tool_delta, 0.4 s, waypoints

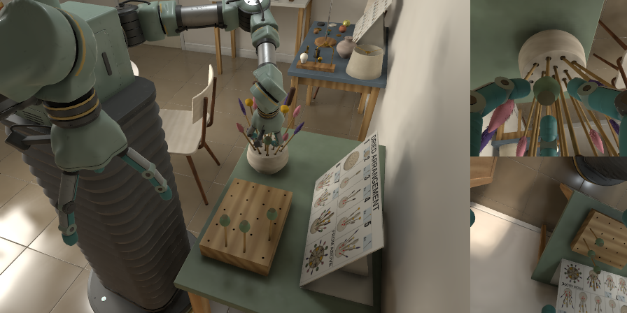R -203 364 330, 0 100 0, 45 0 89, 142, tips 0 -82 147, 71 41 147, -71 41 147. L 81 630 809, 5 91 40, -99 11 -12, 41, tips 0 29 147, 24 -14 147, -24 -14 147. Base. Camera 862, -2 66 75, 100 4 0

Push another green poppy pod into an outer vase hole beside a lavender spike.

R500499500 L629521437494525508501t500500500i500500500m500500500
